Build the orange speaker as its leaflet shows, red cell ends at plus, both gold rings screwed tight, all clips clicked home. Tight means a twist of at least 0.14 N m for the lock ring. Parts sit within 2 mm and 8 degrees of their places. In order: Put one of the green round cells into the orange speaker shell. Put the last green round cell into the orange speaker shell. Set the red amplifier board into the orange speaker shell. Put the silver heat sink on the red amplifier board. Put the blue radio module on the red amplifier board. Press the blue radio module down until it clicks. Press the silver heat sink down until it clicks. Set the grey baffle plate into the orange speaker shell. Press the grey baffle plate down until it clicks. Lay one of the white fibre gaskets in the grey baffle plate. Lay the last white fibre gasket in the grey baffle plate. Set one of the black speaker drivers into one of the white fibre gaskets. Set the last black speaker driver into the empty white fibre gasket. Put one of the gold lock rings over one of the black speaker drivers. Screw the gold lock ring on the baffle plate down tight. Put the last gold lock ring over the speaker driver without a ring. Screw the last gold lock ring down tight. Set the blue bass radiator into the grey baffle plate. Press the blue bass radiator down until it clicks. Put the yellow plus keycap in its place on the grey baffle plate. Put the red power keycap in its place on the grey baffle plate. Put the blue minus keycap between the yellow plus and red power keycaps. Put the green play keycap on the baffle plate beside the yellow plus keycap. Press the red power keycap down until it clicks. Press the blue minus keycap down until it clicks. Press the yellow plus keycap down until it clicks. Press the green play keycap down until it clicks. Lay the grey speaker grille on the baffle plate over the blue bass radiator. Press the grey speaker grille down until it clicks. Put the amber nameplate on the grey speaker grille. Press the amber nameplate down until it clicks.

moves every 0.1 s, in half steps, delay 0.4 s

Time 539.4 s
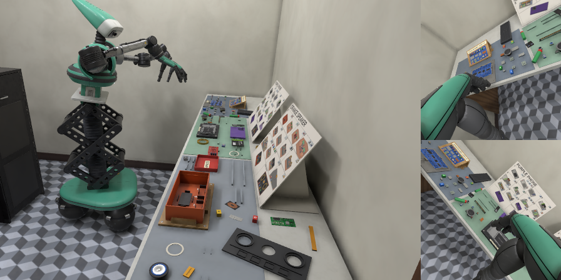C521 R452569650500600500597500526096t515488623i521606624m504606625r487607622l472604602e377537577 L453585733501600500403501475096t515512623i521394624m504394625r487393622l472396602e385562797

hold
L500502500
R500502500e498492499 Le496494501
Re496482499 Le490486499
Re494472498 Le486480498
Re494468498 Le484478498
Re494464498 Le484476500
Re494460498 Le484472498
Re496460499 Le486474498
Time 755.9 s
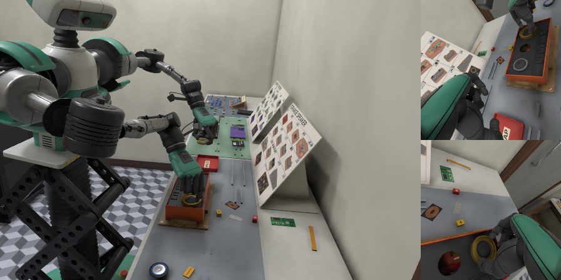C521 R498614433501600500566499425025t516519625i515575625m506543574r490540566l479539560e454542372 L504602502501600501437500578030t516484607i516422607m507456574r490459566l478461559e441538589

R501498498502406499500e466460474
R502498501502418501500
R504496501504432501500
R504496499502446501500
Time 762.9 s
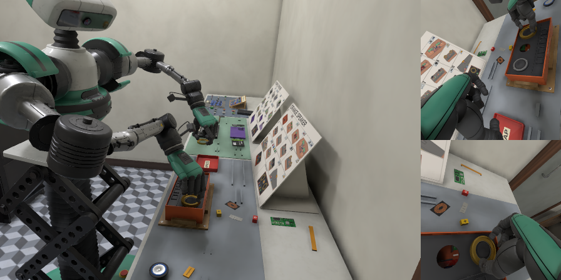C521 R498614433501600500577499436026t515519625i515575625m506543574r490540566l478539560e451551369 L504602502501600501437500578030t516484607i516422607m507456574r490459566l478461559e441538589

hold
R499502502
R499508502
R500512500
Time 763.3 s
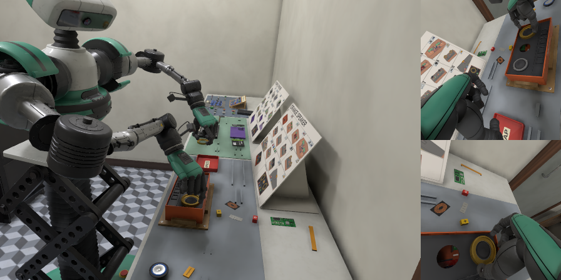C521 R498614433501600500577499436040t515509625i515585626m506543574r490540566l478539560e451551369 L504602502501600501437500578030t516484607i516422607m507456574r490459566l478461559e441538589

R498514499
R500514500
R500508500
hold
Rt501501500
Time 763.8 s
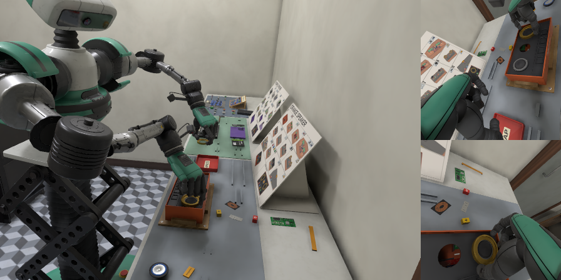C521 R498616433501600500577499436041t515509625i515585626m506543574r490540566l478539560e451552369 L504602502501600501437500578030t516484607i516422607m507456574r490459566l478461559e441538589

Rt502500500
Rt501503500i500497500
Rt502508500i501494500m500500499
R500506500499500498500t502519498i502483498m500500497r500501498l501501498
Rt503530495i503473495r500500497l501501497
Rt501499500i500501500m500500499r500500499l501500500
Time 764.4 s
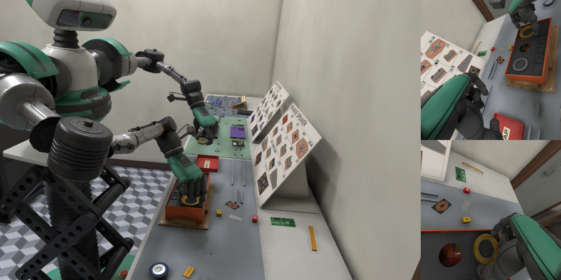C521 R498617433501600500577500436041t514509624i515585626m506543574r490540566l478539560e450552370 L504602502501600501437500578030t516484607i516422607m507456574r490459566l478461559e441538589

Ri499502500m500500503r500500502l500500502
Rm500500503l500500502
Rl500500501
hold
Ri500496500
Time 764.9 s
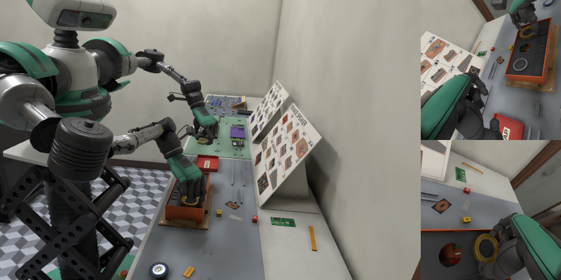C521 R498617433502600500577499436034t514513624i516581625m506543572r490540563l479539558e450553370 L504602502501600501437500578030t516484607i516422607m507456574r490459566l478461559e441538589

Ri500495500
Rt500501500i500499500
Rt501507500i501495500m500500499r500500499l500500499
Rt501511500i501491500m500500497r500500497l500500497
Rt501513499i501489499l501500497
R500502500500504500500i501489499m500500497r500500497
R501502498500516500500t502513499i501488499m500500497r500500497l501501497
R501502498500528500500m500500497
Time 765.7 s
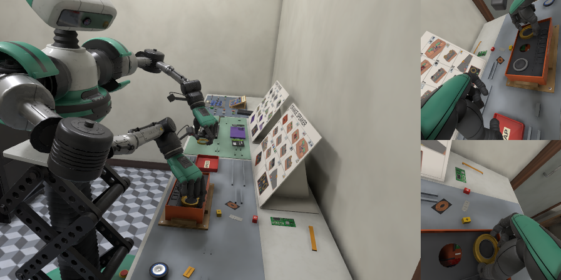C521 R498617433502600500577499437037t514511624i515582625m506543574r490541566l479539560e450553370 L504602502501600501437500578030t516484607i516422607m507456574r490459566l478461559e441538589

R501502498498534499500m500500497r500500497
R501502498498534499500t505512499m500500497r500500497l500500498e514510526
R500502500500532500500t507513499m500500497l500500498
R500502500500528500500t509513499i499489499m500500497r499501497l500500498e513498520
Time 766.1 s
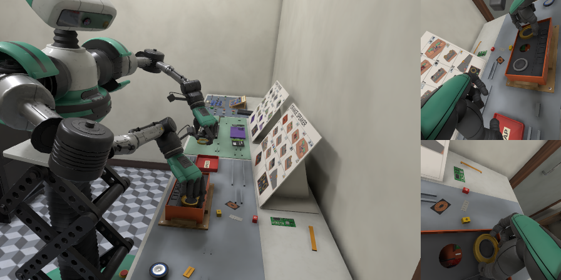C521 R498617433501600500574499433035t513513624i516581625m506543570r490540562l479539556e451553370 L504602502501600501437500578030t516484607i516422607m507456574r490459566l478461559e441538589

R500502500500518500500
Rt510512499m500501498l500501499
hold
hold
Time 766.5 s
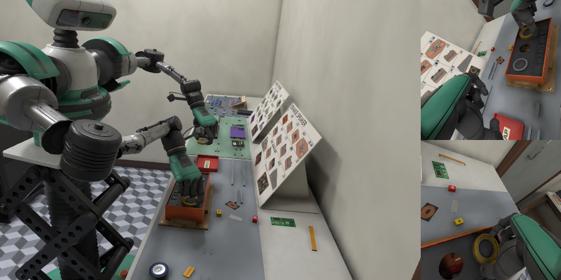C521 R498617433501600499558499418034t510513624i516580626m506544567r491540559l479540553e453556375 L504602502501600501437500578030t516484607i516422607m507456574r490459566l478461559e441538589

Rt506508500i499493499m500500499r500501499
R502502501t501502500i500498500m500499500r500501500
Rt499499500i500501500r500499500
Rt499498500i500502500m500500501r500499500
Rt500498500i500502500
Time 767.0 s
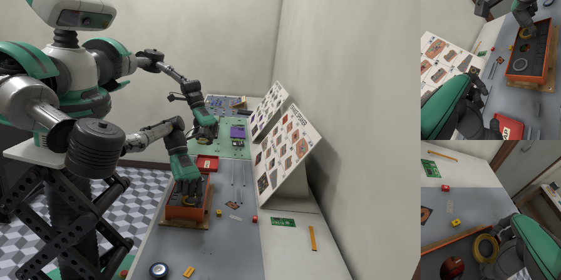C521 R498617433501600500552499414035t511513624i516581626m506544564r490541557l479541552e454555376 L504602502501600501437500578030t516484607i516422607m507456574r490459566l478461559e441538589

Rt501497500i500503500
Rt501497500i500502500
Rt501497500
R500498500t501497500
R500482500e506476500
R500466500t501498500m500500501r500500501l500499501e511456499
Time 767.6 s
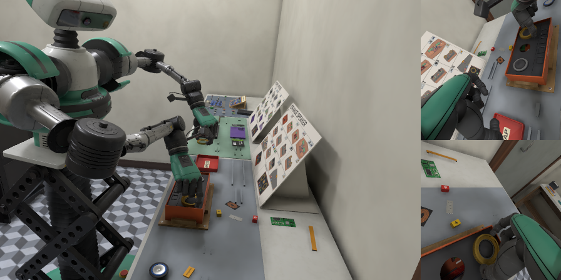C521 R498617433501600500551499414039t510510624i516584626m506544564r490541557l479541552e454555377 L504602502501600501437500578030t516484607i516422607m507456574r490459566l478461559e441538589

R502454501t503500500m500499505r500498503l501498503e511446499
R500456500m500499507r500499506l500498505e509454498
R500472500t503501501m500500506r500500504e504472499
Rm500500505r500500503
R500498500i499500500r500500502l501500502
